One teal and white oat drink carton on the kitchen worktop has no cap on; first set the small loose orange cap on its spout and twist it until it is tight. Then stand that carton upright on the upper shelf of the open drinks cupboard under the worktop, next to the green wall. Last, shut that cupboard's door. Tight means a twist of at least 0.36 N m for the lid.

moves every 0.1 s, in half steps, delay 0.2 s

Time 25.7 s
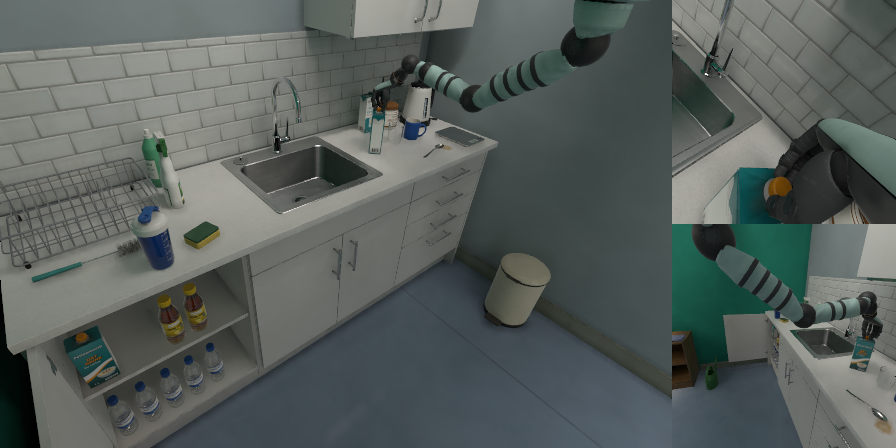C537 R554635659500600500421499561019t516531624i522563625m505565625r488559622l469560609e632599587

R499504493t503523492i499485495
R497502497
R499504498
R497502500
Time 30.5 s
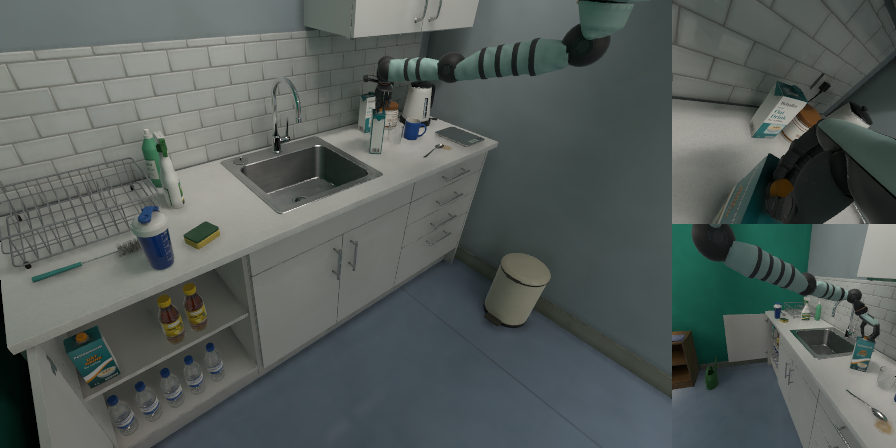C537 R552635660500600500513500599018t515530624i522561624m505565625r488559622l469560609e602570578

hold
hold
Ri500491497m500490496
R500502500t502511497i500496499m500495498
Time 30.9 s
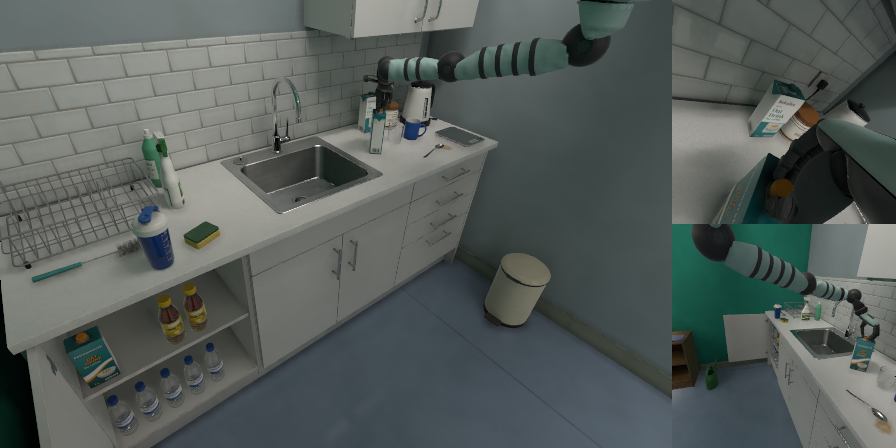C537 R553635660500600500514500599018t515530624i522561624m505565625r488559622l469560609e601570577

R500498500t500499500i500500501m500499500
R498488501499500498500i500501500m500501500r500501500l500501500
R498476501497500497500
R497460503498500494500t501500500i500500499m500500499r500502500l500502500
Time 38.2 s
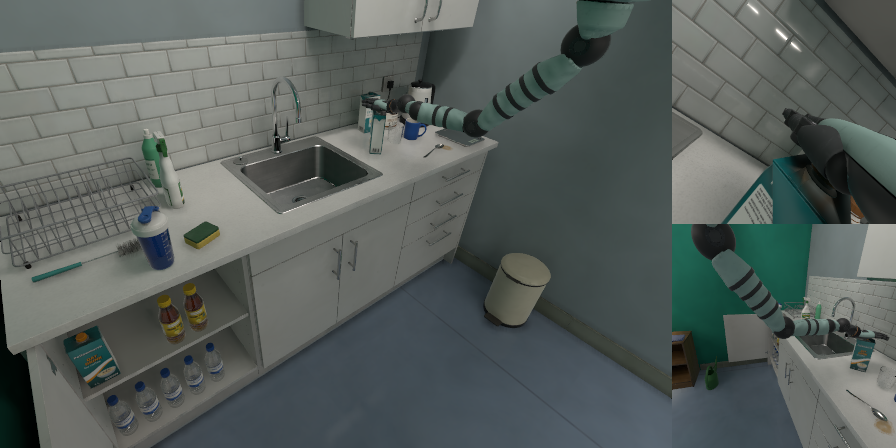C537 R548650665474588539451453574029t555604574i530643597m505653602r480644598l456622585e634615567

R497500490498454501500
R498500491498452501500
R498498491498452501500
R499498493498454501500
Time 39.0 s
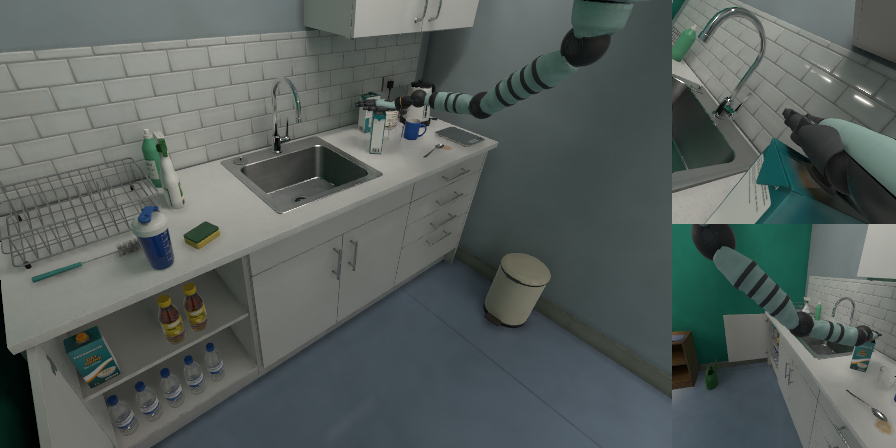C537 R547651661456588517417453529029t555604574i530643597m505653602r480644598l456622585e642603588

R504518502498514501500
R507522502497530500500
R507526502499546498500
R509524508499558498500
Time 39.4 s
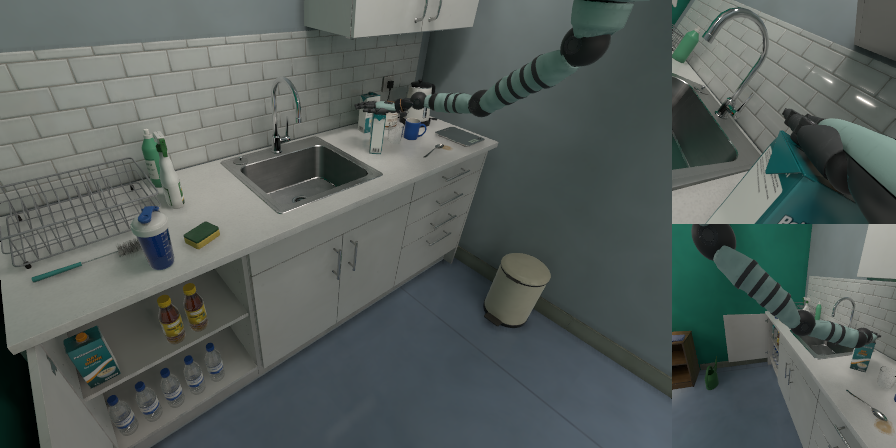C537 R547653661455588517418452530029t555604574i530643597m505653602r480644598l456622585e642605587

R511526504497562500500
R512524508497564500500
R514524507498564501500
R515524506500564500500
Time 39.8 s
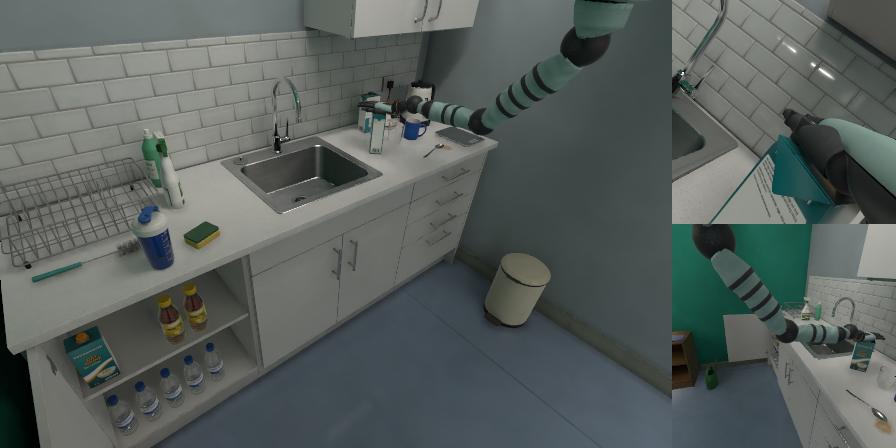C537 R547653663464588531432452556029t555604574i530643597m505653602r480644598l456622585e639615571

R516524507499562498500
R517524504499552498500
R516522500500538497500
R513522497500522497500
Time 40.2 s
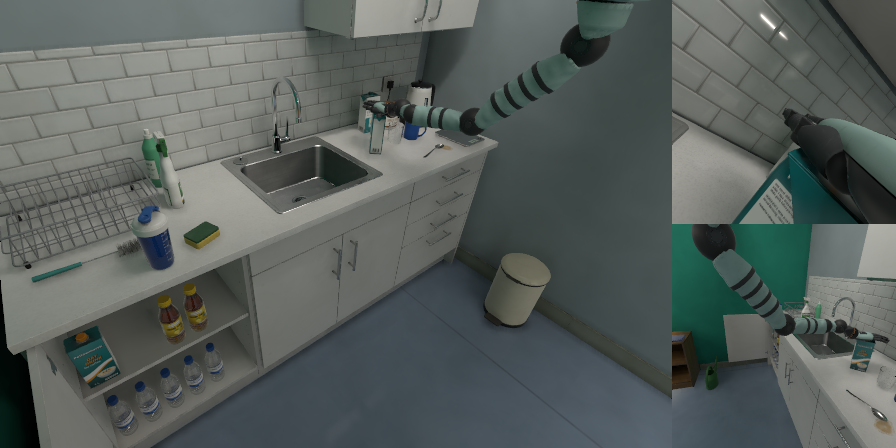C537 R550653666482588544470452583029t555604574i530643597m505653602r480644598l456622585e626611565

hold
hold
R509520495
R507516496
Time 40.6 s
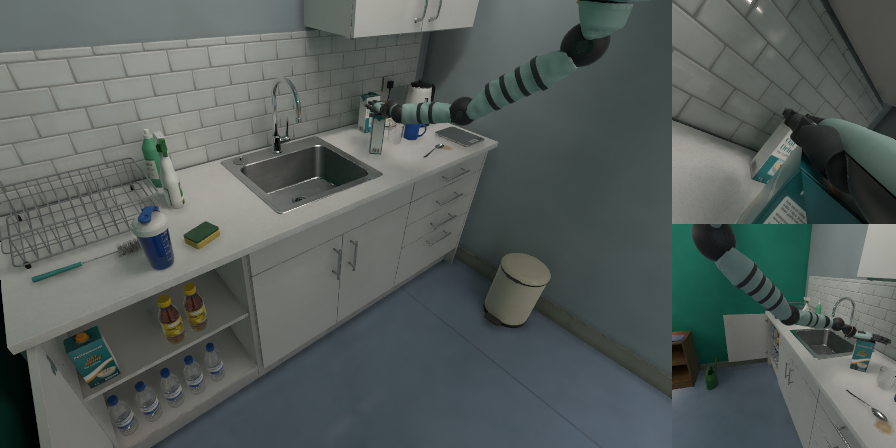C537 R551653667491588547485452586029t555604574i530643597m505653602r480644598l456622585e617604566

R504510499
R503502500
R501496502500498500500
R497490500500482500500
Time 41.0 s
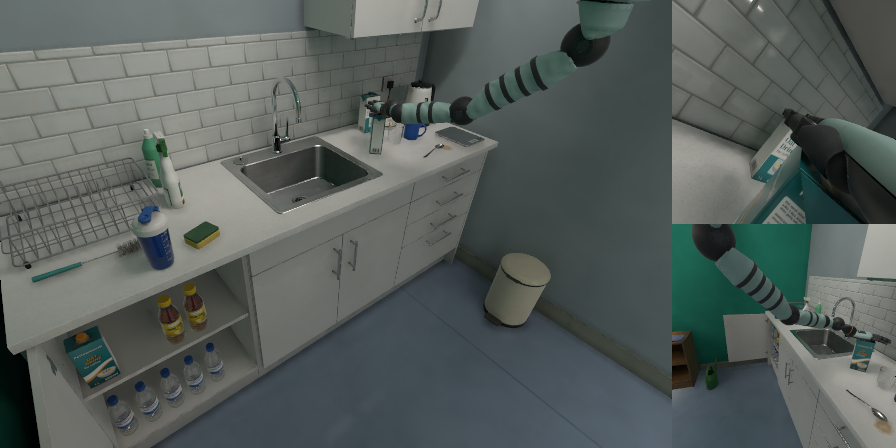C537 R551653667492588546484453587029t555604574i530643597m505653602r480644598l456622585e617604566

R493484498500464500500
R496490495500456500500
R495494494500454503500
R495498491500452503500
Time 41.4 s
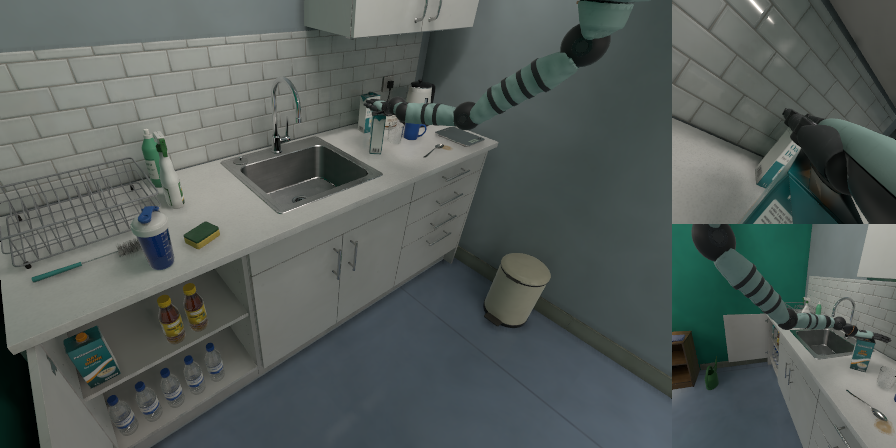C537 R550651667486588545472453584029t555604574i530643597m505653602r480644598l456622585e624609565

R495500491500452500500
R494498492500452500500
R496498493500452503500
R498500491498452504500
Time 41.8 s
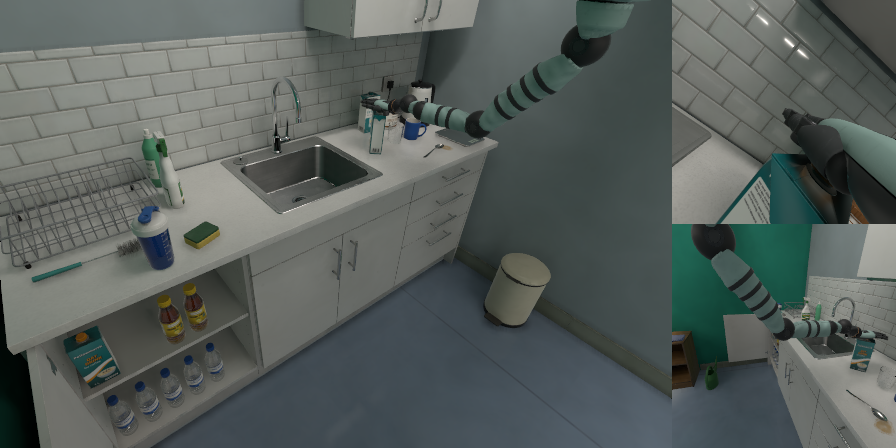C537 R548651665473588538448453572029t555604574i530643597m505653602r480644598l456622585e636616568

R498500491498454501500
R498498491498454501500
R498500491498452501500
R501504494498466501500
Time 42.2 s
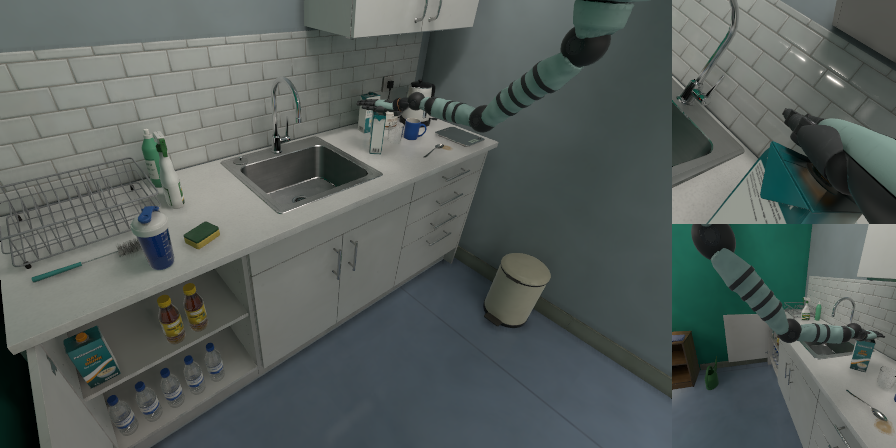C537 R547651663461588527427453549029t555604574i530643597m505653602r480644598l456622585e641612578

R500510497
R502520493497496500500
R503518497
R504518502500512500500
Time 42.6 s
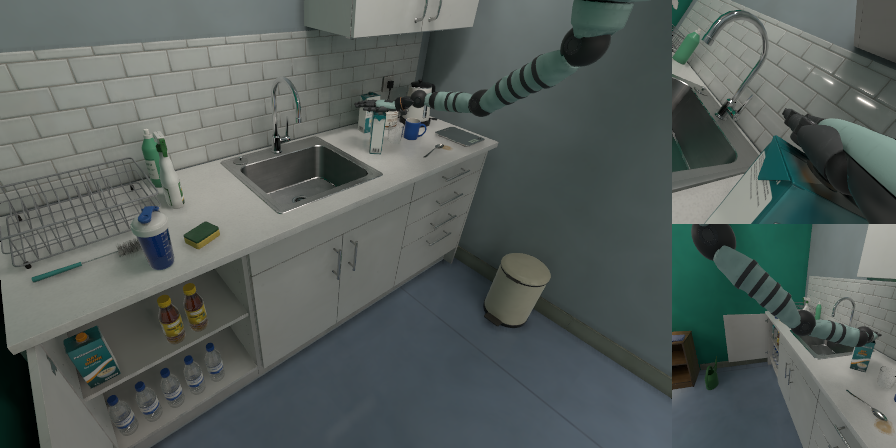C537 R547652661455588515416453527029t555604574i530643597m505653602r480644598l456622585e642603589

R507524502499530498500
R507526502497544500500
R508524506497556500500
R511524507497564500500
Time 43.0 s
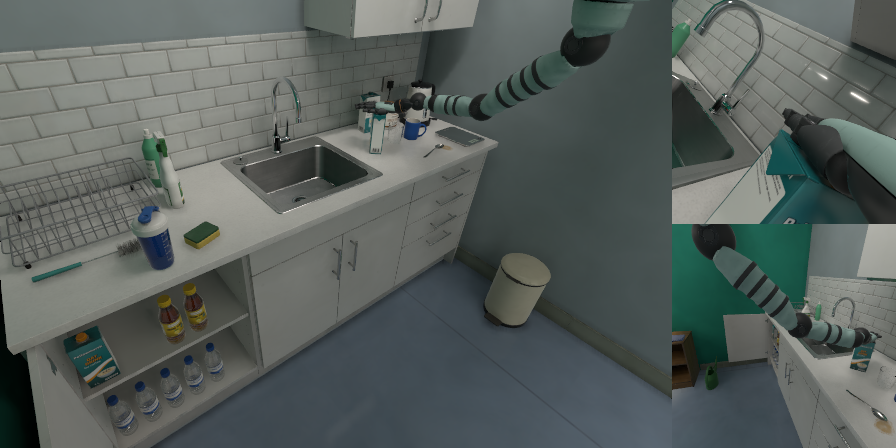C537 R547653661457588520419453535029t555604574i530643597m505653602r480644598l456622585e642607584

R512526505498564501500
R514524507500562500500
R515524506499564498500
R517524504499564498500
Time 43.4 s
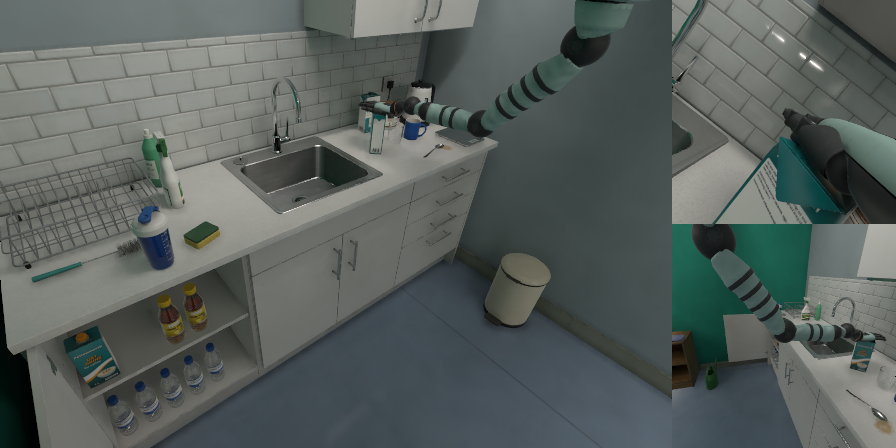C537 R548653664468588536442452566029t555604574i530643597m505653602r480644598l456622585e638616569

R515524503499554498500
R516522500499540498500
R513522497500522497500
R510522497
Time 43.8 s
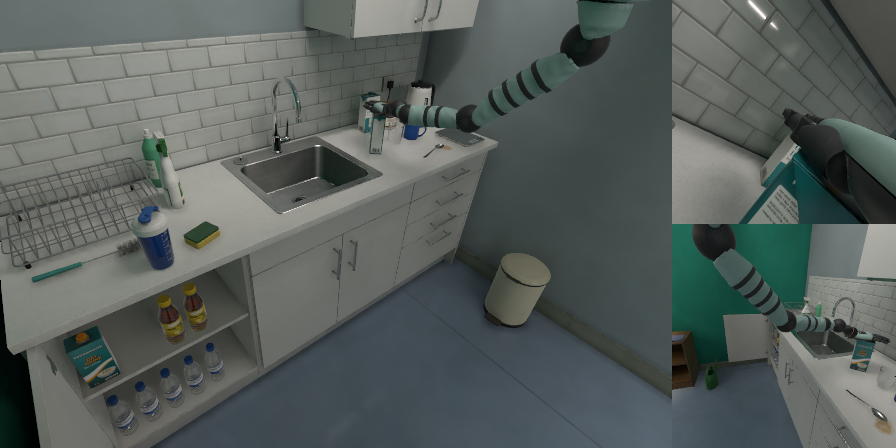C537 R550653667484588545473452584029t555604574i530643597m505653602r480644598l456622585e623608565

hold
hold
R507516496
R504510499
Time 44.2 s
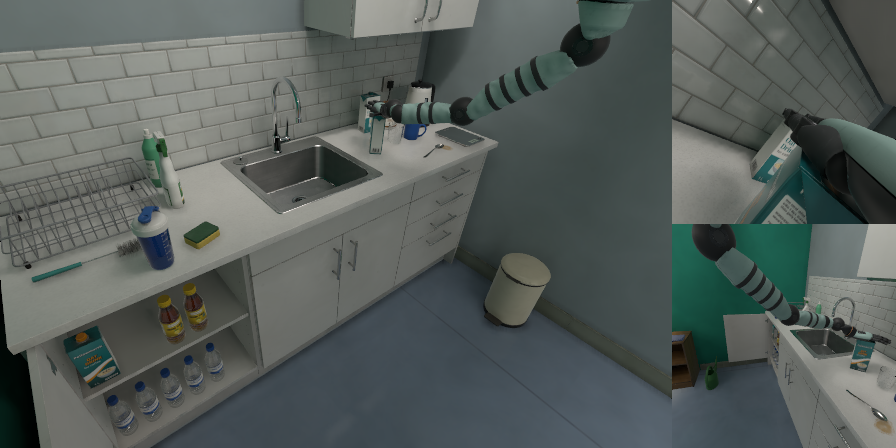C537 R551653667491588547484452587029t555604574i530643597m505653602r480644598l456622585e618604566

R503502500
R501496502500498500500
R497490500500482500500
R493484498500464500500
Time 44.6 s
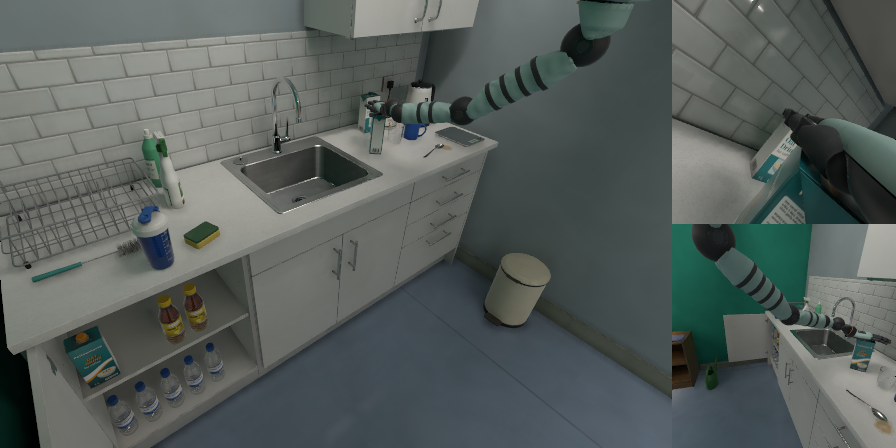C537 R551653667491588546484453587029t555604574i530643597m505653602r480644598l456622585e617604566

R496490495500456500500
R494494492501454502500
R495498491500454503500
R495500491498452501500
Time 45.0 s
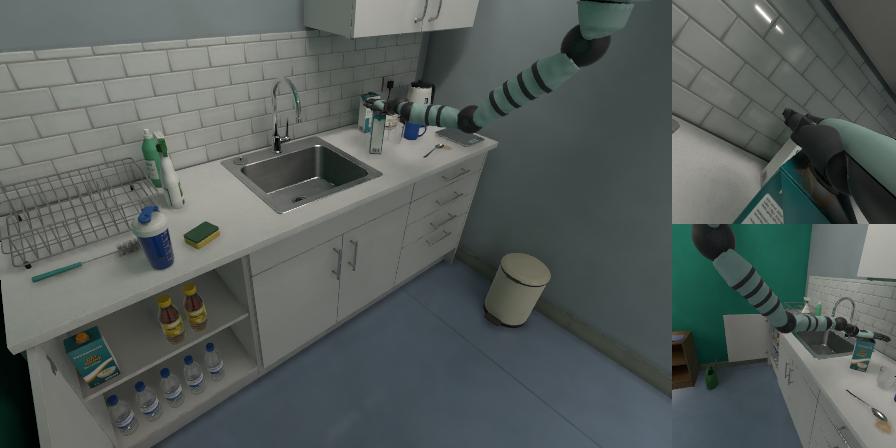C537 R550651667484588544468453583029t555604574i530643597m505653602r480644598l456622585e627612566

R495498494498452501500
R495498491500452503500
R497498490500452503500
R498500491498454501500
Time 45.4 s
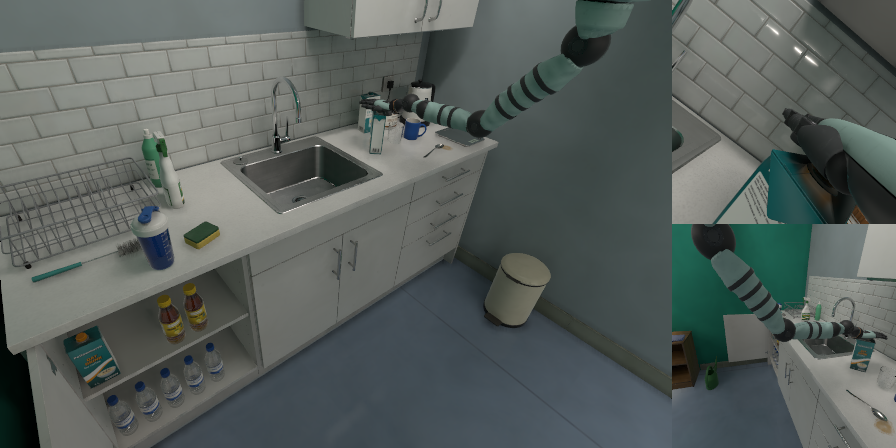C537 R548651664469589534439453564029t555604574i530643597m505653602r480644598l456622585e638615570

R498500491498454501500
R498498491498452501500
R501504494498466501500
R502510499498486501500
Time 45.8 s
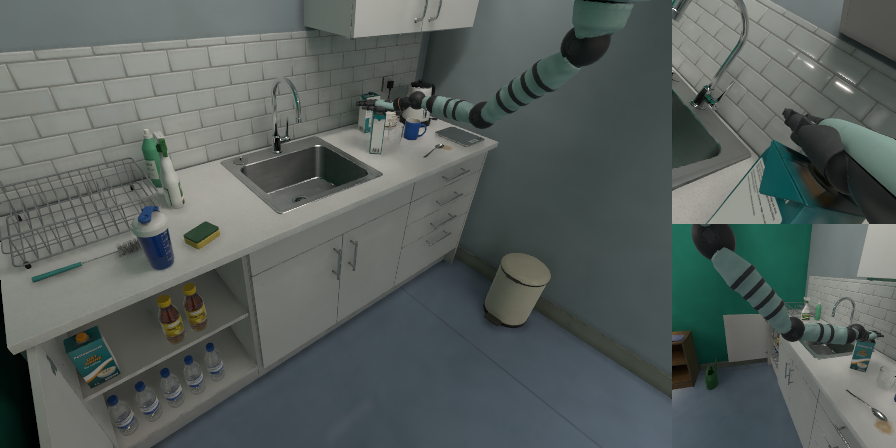C537 R547651662458588522421453539029t555604574i530643597m505653602r480644598l456622585e642610581

R502520493
R503518497
R503518500500512500500
R506524501499528498500
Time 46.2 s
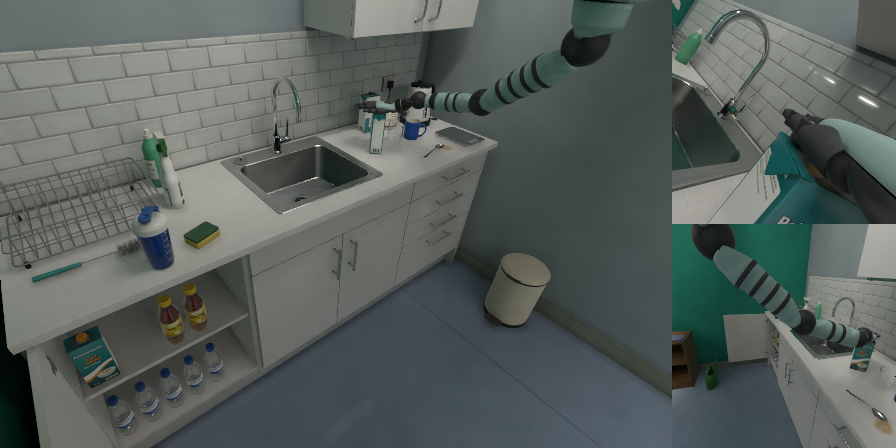C537 R547653660455588515416453527029t555604574i530643597m505653602r480644598l456622585e641602589

R508526501497544500500
R508524506497558500500
R509524505497564500500
R511524507497564500500
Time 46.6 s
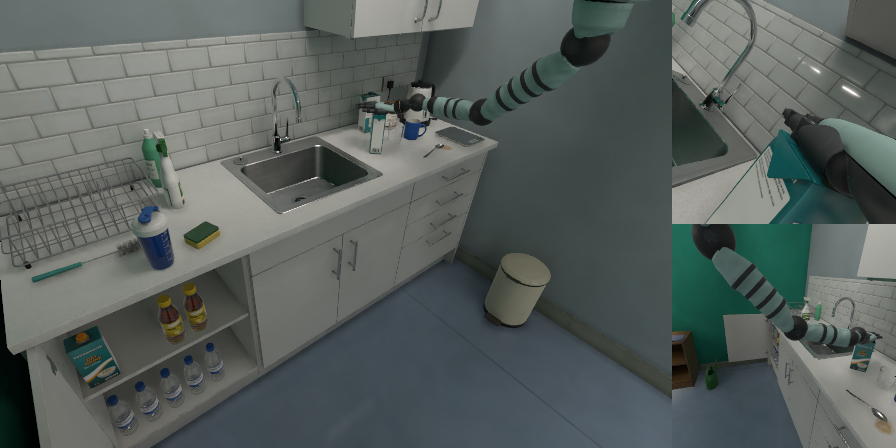C537 R547653662459588524423452542029t555604574i530643597m505653602r480644598l456622585e642611580

R515524509499564498500
R516524507500564500500
R518524506500564500500
R518524503499554498500
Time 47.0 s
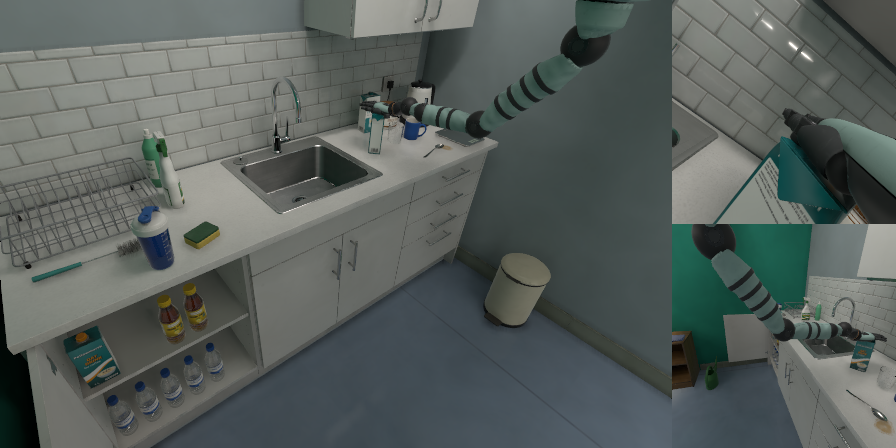C537 R548654665471588537446453570029t555604574i530643597m505653602r480644598l456622585e634615567

R518522500499542498500
R519522498500524497500
hold
hold
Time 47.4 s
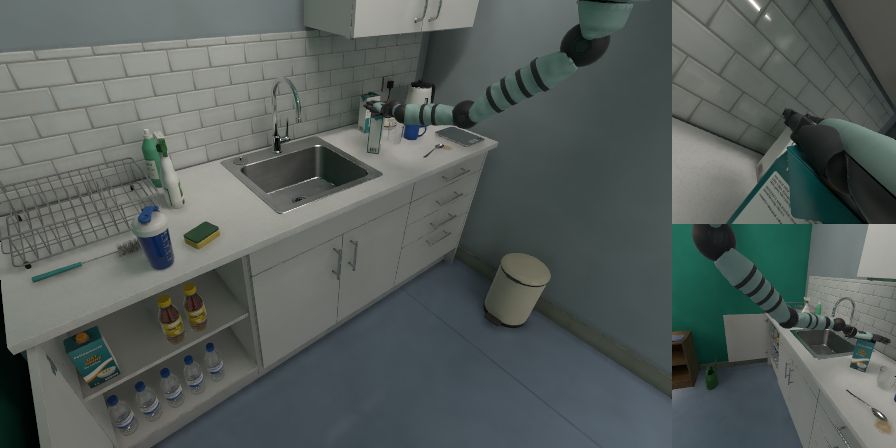C537 R550654667489588546481453586029t555604574i530643597m505653602r480644598l456622585e619605566

hold
R509516498
R507510499
R506502501
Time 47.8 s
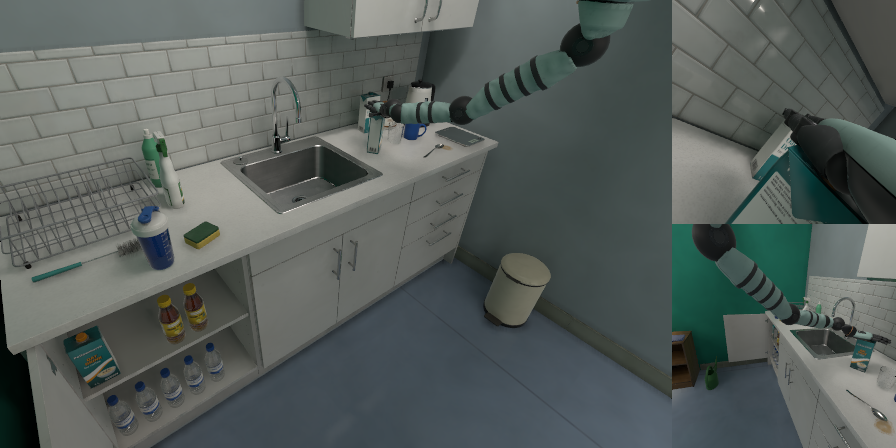C537 R551654667492588546484453587029t555604574i530643597m505653602r480644598l456622585e617603566

R503494500500498503500
R499490498500482503500
R495486497501464502500
R496490495501454502500
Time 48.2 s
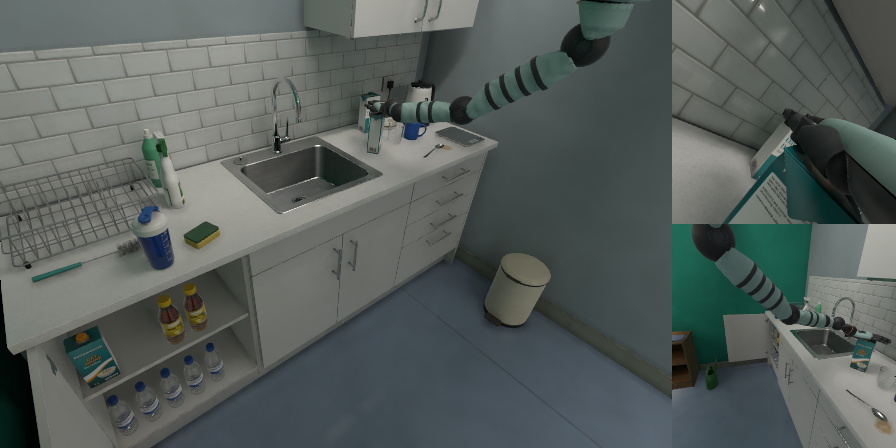C537 R551653667492589546483453587029t555604574i530643597m505653602r480644598l456622585e617604566

R494492492501450502500
R494496492500450500500
R494500492498452501500
R494500492500452503500
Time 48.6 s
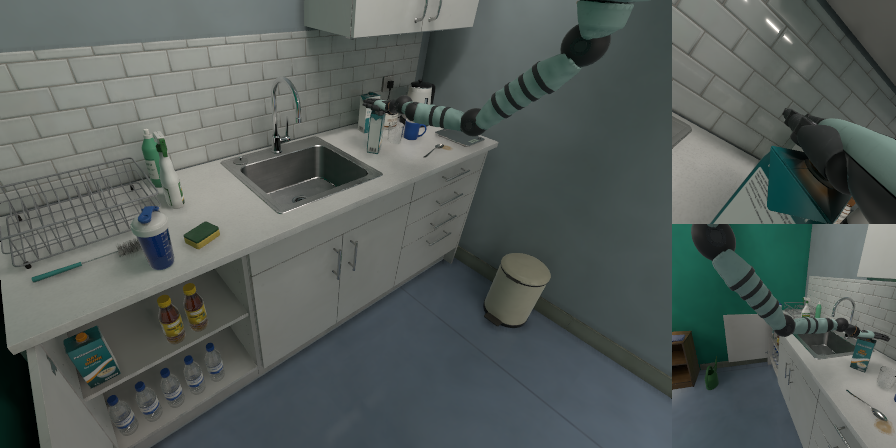C537 R549651666480588542461453579029t555604574i530643597m505653602r480644598l456622585e631614566

R497500490500452503500
R498498491498452501500
R498498491498450501500
R498500491498452501500
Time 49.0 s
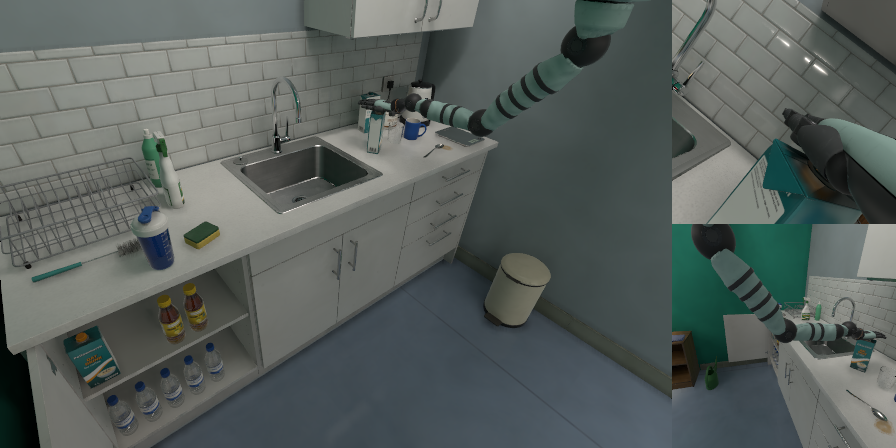C537 R547651663465588531433453557029t555604574i530643597m505653602r480644598l456622585e640615572

R499500493498456501500
R499500493498466501500
R500508497498482501500
R502518496497494500500
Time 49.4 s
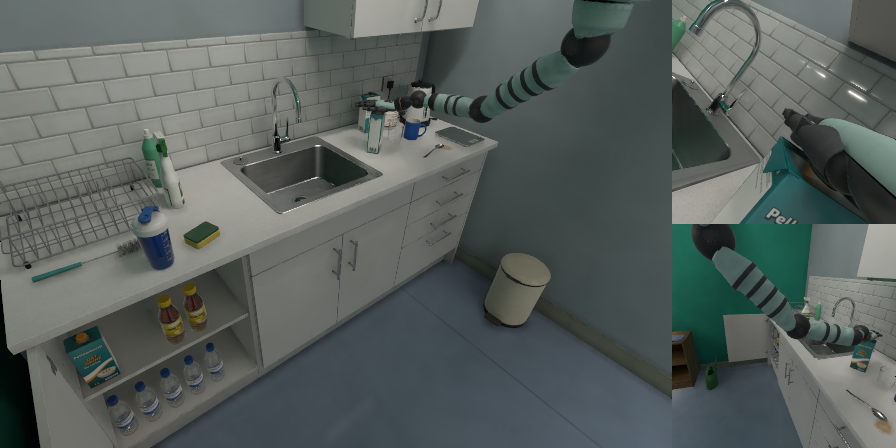C537 R547651661456588518417453530029t555604574i530643597m505653602r480644598l456622585e642605586

R503518497
R503518497
R506524495
R509530492
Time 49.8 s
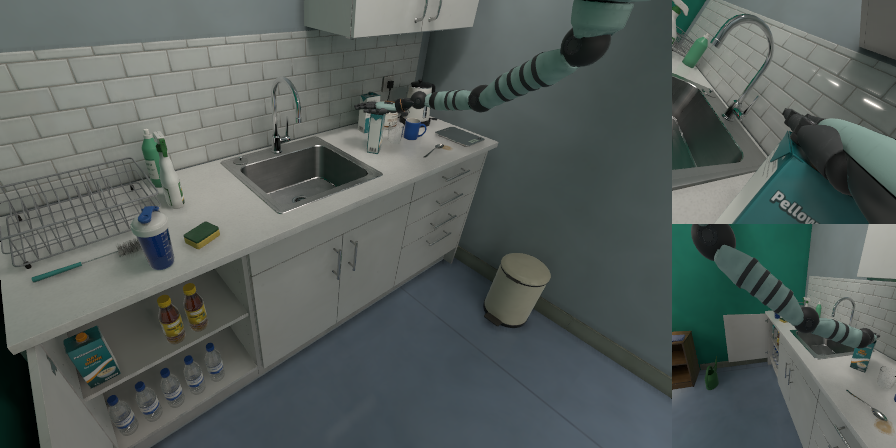C537 R547653660455588513415453524029t555604574i530643597m505653602r480644598l456622585e641599592

R511538488
R514542486
R516548484
R516552484494506499500
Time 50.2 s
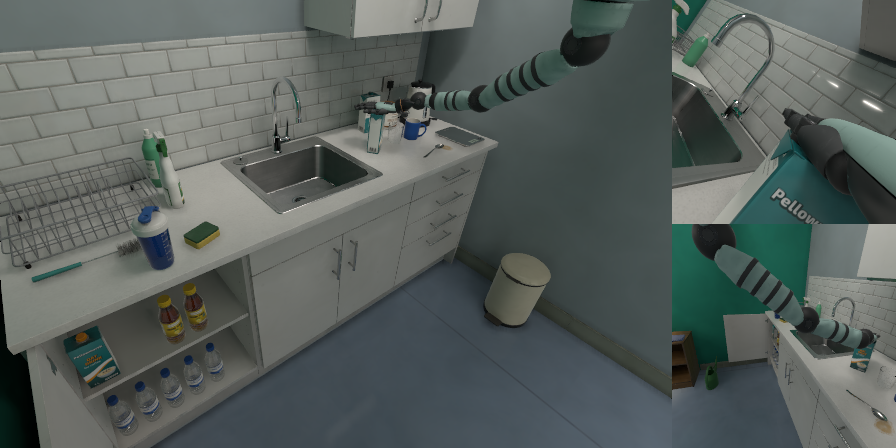C537 R547654661455588515415452523029t555604574i530643597m505653602r480644598l456622585e641600591

R517556486494516499500
R517558486493528501500
R517562489494540502500
R519566492494548502500
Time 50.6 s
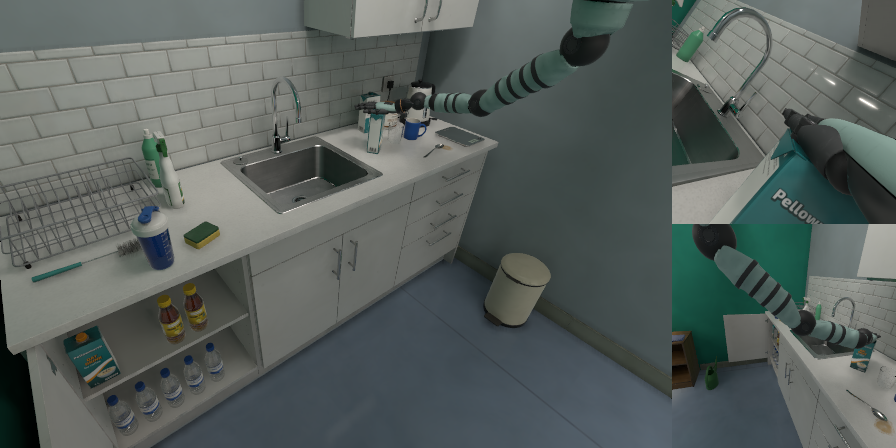C537 R547654661456588518416453527029t555604574i530643597m505653602r480644598l456622585e642604587

R522568492494552502500
R524570491496548501500
R524572491496538501500
R524572488496526501500
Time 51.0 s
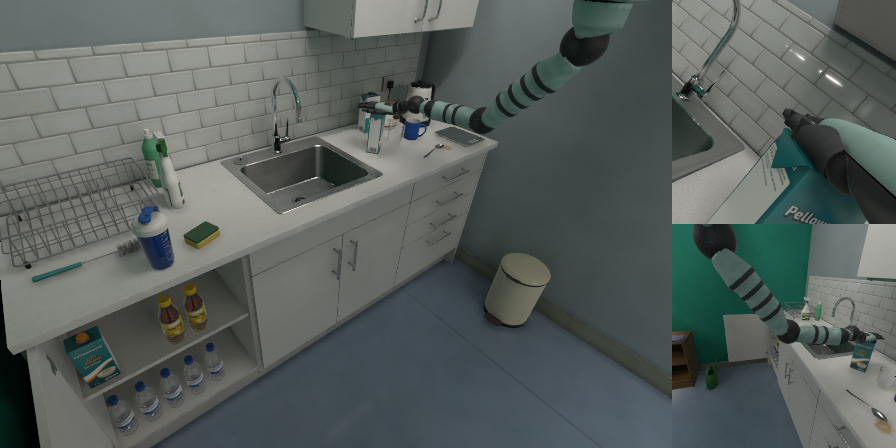C537 R548654663463588531430452553029t555604574i530643597m505653602r480644598l456622585e641615573

hold
hold
hold
R521572485496504501500
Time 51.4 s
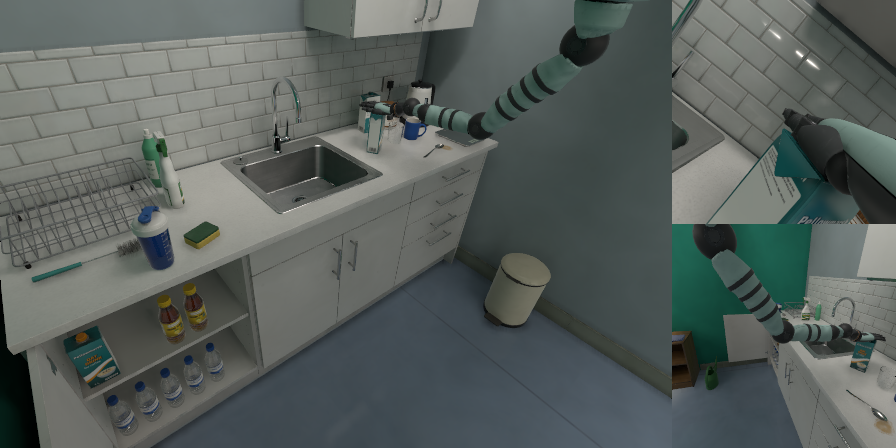C537 R548654664469588537441452565029t555604574i530643597m505653602r480644598l456622585e639617567

R521572485496508501500
R523574487496516501500
R524574488497526500500
R526574491497536500500
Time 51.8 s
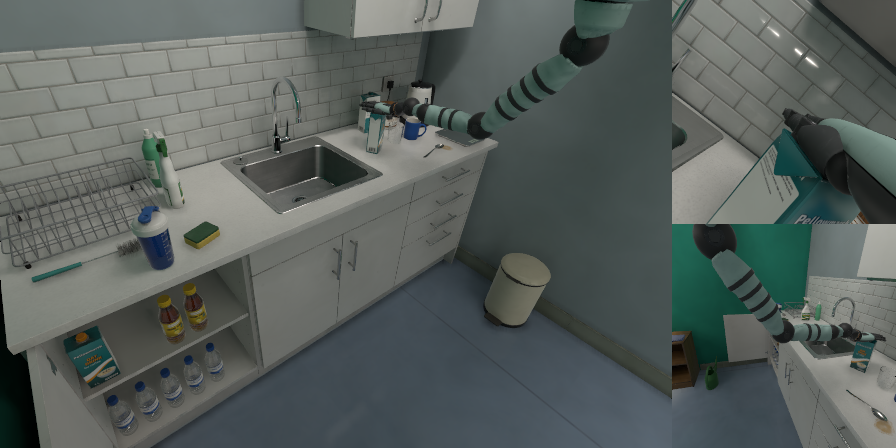C537 R548654664469588537442452566029t555604574i530643597m505653602r480644598l456622585e638617567

R528574493497542500500
R531574493497546500500
R531572493497546500500
R532570495497546500500
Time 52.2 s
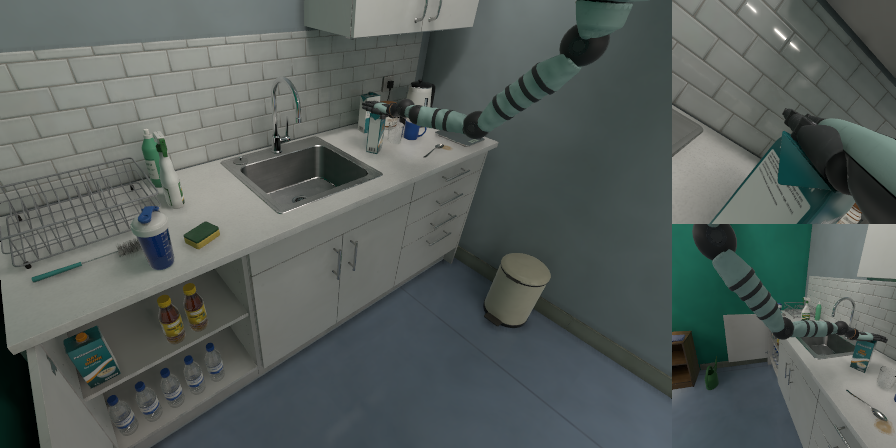C537 R549654665478588542459452577029t555604574i530643597m505653602r480644598l456622585e632615564

R533568493499542498500
R534566490497534497500
R537566488497522497500
hold
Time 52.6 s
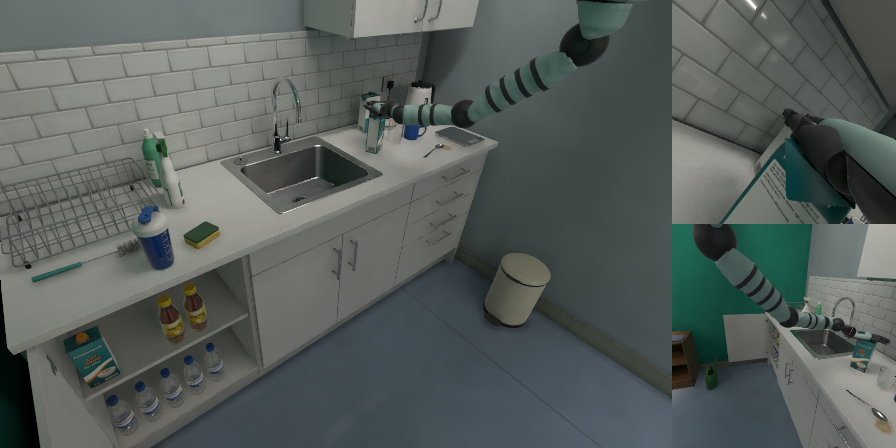C537 R550654666488588547482452586029t555604574i530643597m505653602r480644598l456622585e618605565

hold
R537564485
hold
hold
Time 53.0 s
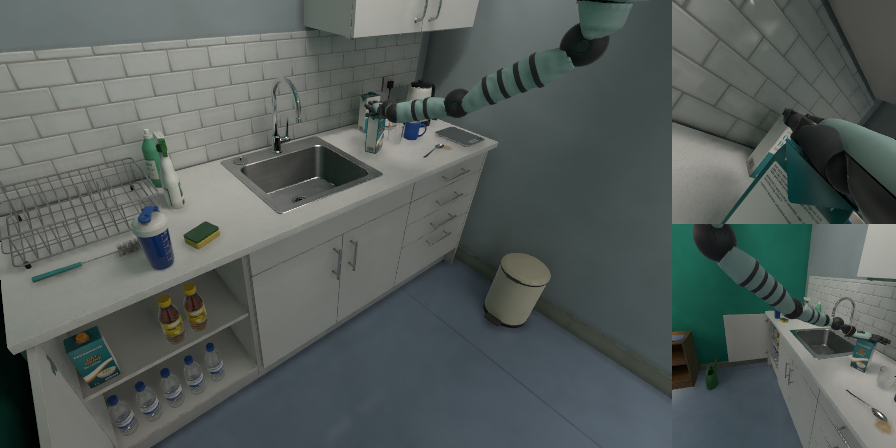C537 R550654667494588547491452587029t555604574i530643597m505653602r480644598l456622585e612598567

R532556489
R529546491
R525534495
R520520499
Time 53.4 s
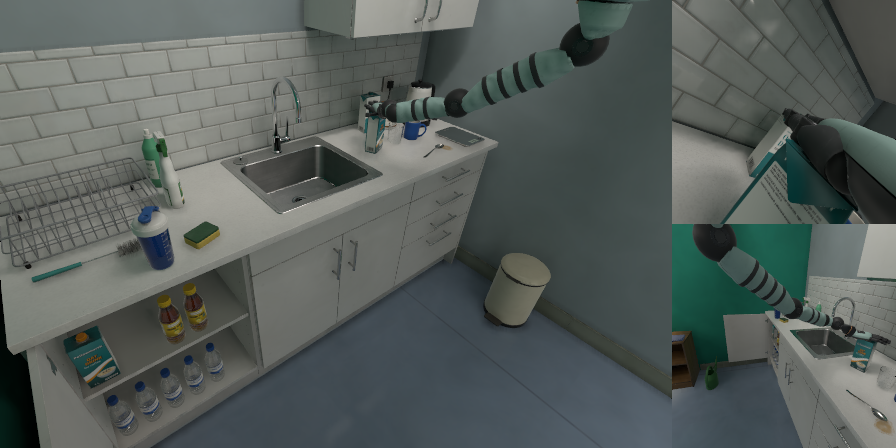C537 R550654667494588547491453588029t555604574i530643597m505653602r480644598l456622585e612597567

R517506502
R510494502
R503484503501492502500
R497476500503480503500
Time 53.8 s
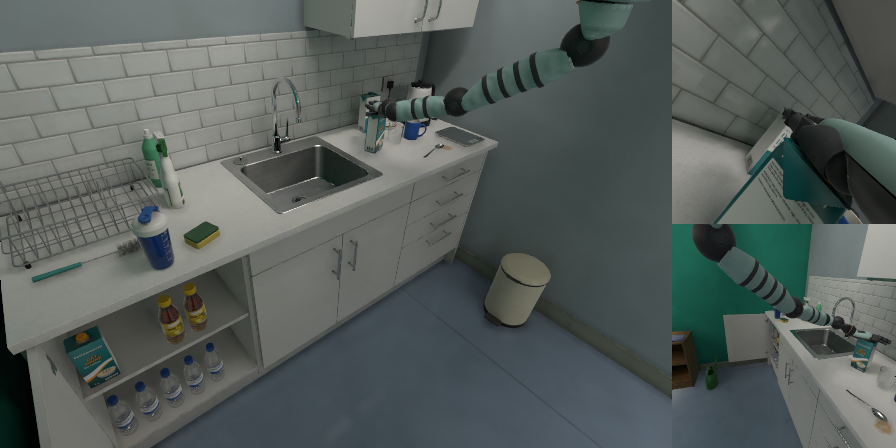C537 R551653667496589546491454588029t555604574i530643597m505653602r480644598l456622585e611597568

R499476496501470502500
R493472495501458502500
R493470495500450503500
R495474491498446501500
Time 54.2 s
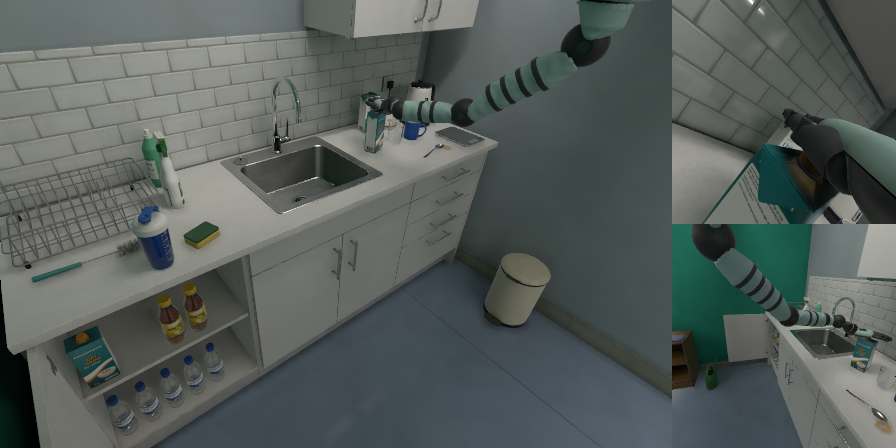C537 R551649667490588546480453586029t555604574i530643597m505653602r480644598l456622585e620607565

R492474491501446502500
R494476492501452502500
R495484494498462501500
R495490497497476503500
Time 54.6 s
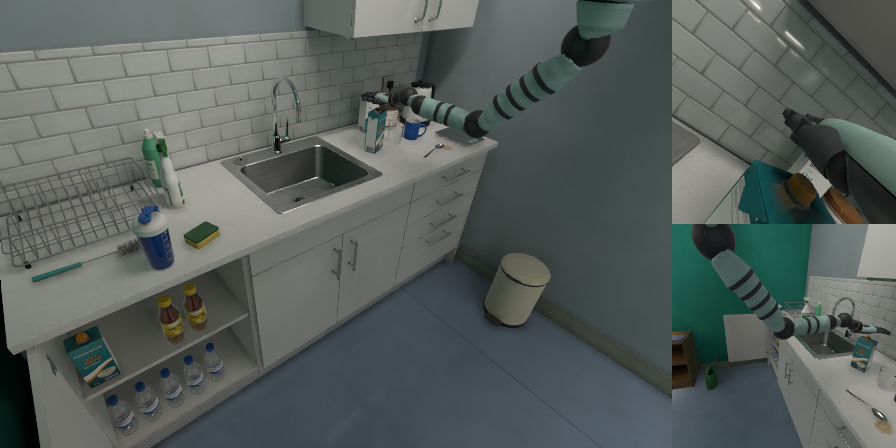C537 R548642665473588539448453572029t555604574i530643597m505653602r480644598l456622585e635615567

hold
R500500500498498501500
R500502500
hold
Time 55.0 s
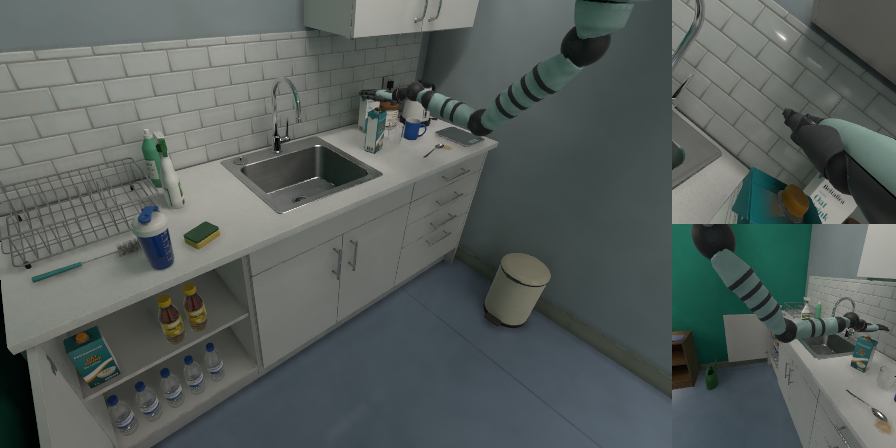C537 R548640664466588533436453561029t555604574i530643597m505653602r480644598l456622585e639615571

R500502500
R498508501
R494542505500494500500
R489572509500486500500
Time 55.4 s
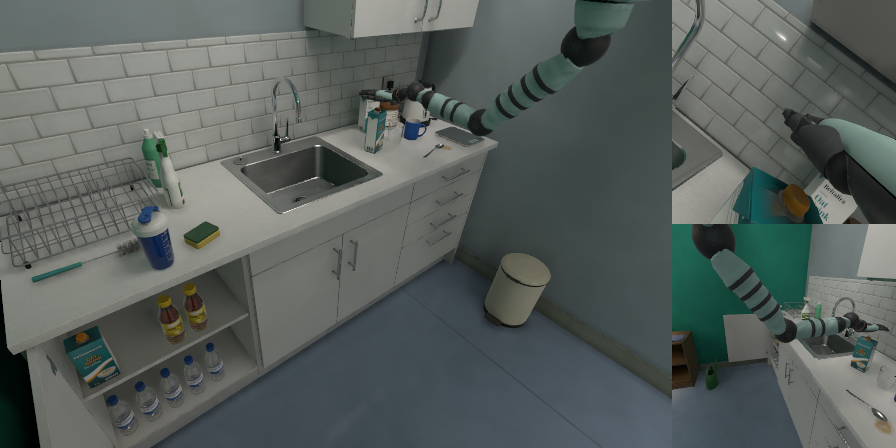C537 R548640664466588532436453561029t555604574i530643597m505653602r480644598l456622585e639615571

R494554508500484500500
R496520501500486500500
R500512497500492500500
R502516499
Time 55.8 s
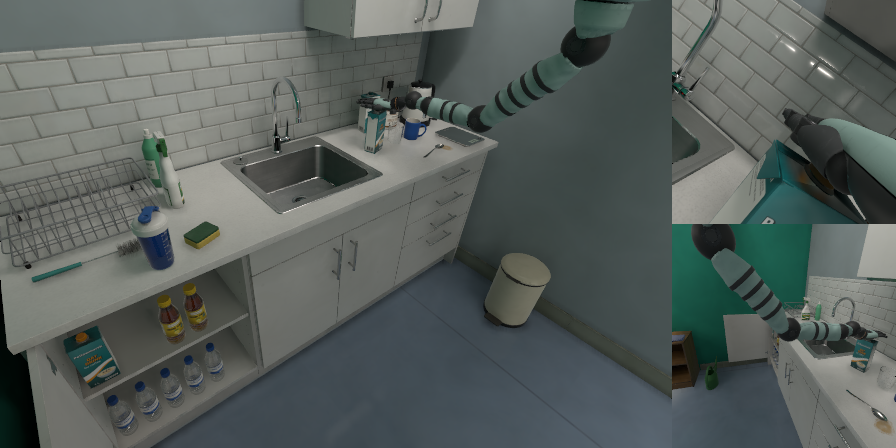C537 R546650665464588530431453555029t555604574i530643597m505653602r480644598l456622585e639612575

R502520499
R503520497500504500500
R506520498500516500500
R508524501500532500500
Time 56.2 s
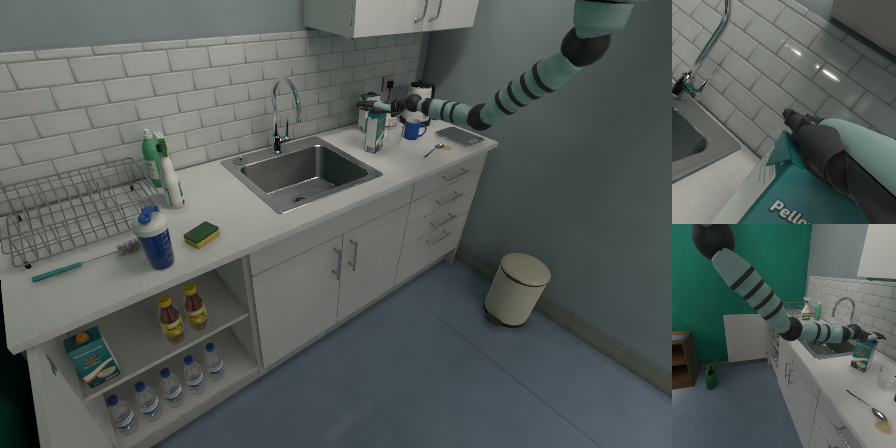C537 R546653665462588528429453553029t555604574i530643597m505653602r480644598l456622585e639612576

R510524502497548500500
R514524504497558500500
R514524504499554498500
R514524501499542498500
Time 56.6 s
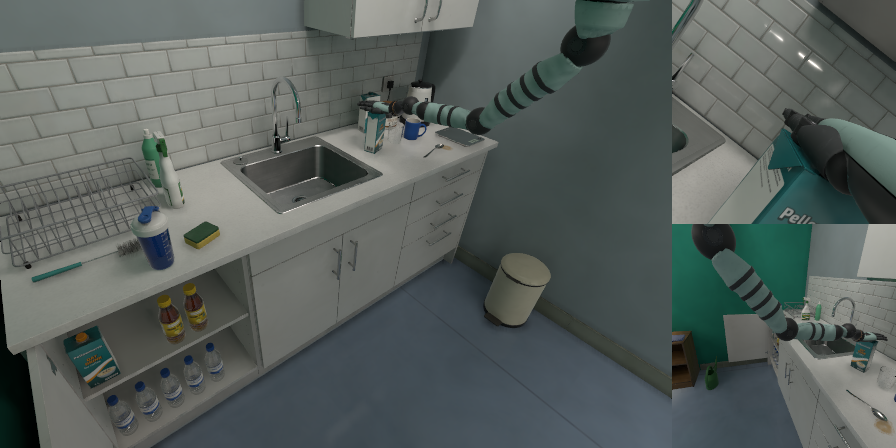C537 R546653666469588536443452567029t555604574i530643597m505653602r480644598l456622585e636614570

R513524500499524498500
hold
hold
hold
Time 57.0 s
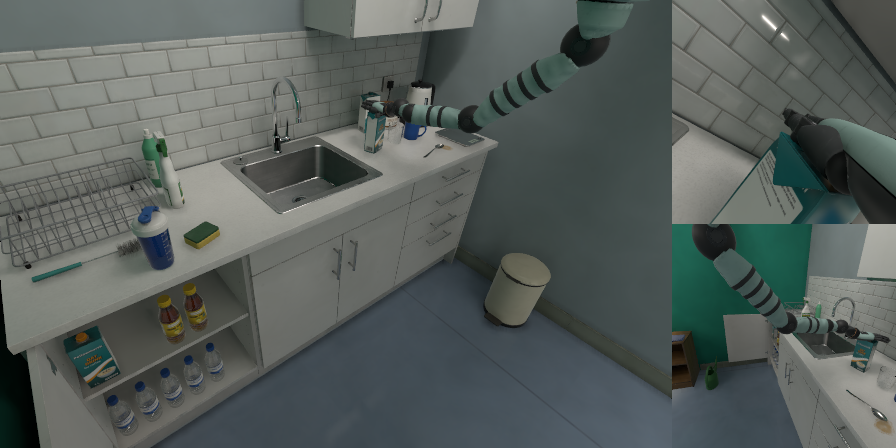C537 R548654668480588543465452581029t555604574i530643597m505653602r480644598l456622585e627611567

R509518498
R507512499
R504504502
R501494502500500500500
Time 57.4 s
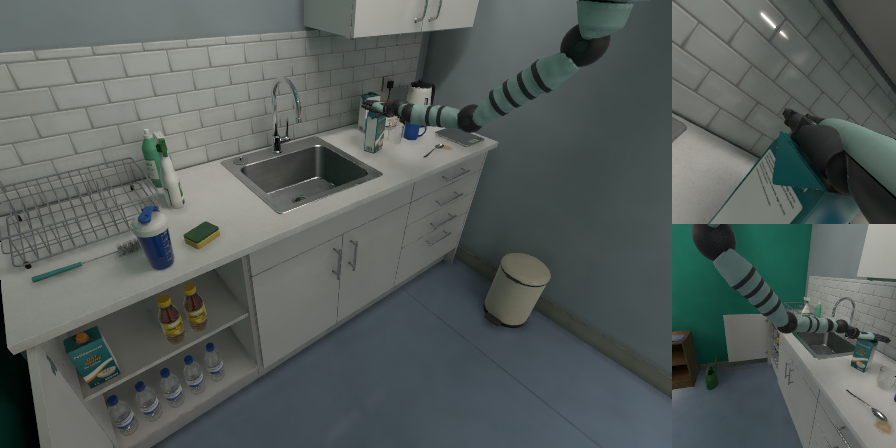C537 R548653668481588544465453581029t555604574i530643597m505653602r480644598l456622585e626610567

R498482501500490500500
R496468498498476501500
R497456497498468501500
R498450494501464502500
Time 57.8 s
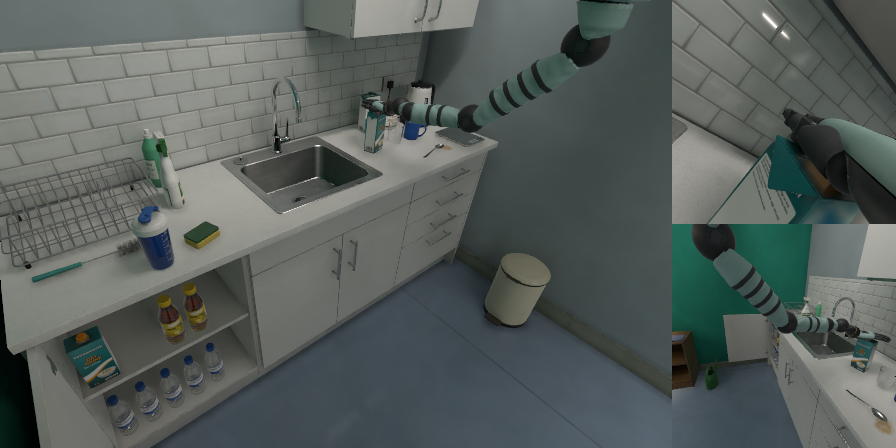C537 R548652668481588543464453581029t555604574i530643597m505653602r480644598l456622585e627611567

R496456495501470502500
R499470496498480501500
R497484497
hold
